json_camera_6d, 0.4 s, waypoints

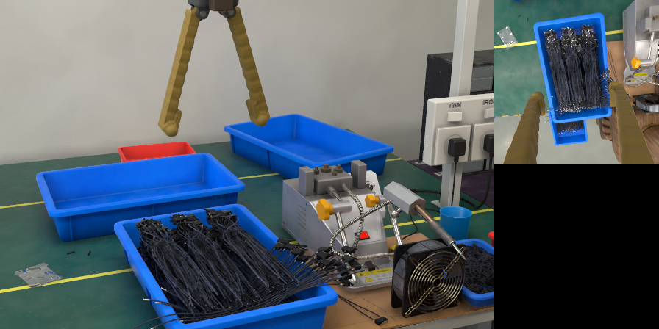R -52 -69 1186, 0 94 33, 93 -13 35, 134. Camera 642, 0 -95 -32
{"arm": {"position": [-0.052, -0.069, 1.186], "rotation": [-0.374, -0.307, 0.875, 0.927, -0.125, 0.353], "gripper": 0.134}}

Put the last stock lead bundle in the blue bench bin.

{"arm": {"position": [-0.054, -0.073, 1.180], "rotation": [-0.374, -0.295, 0.879, 0.928, -0.123, 0.353], "gripper": 0.140}}
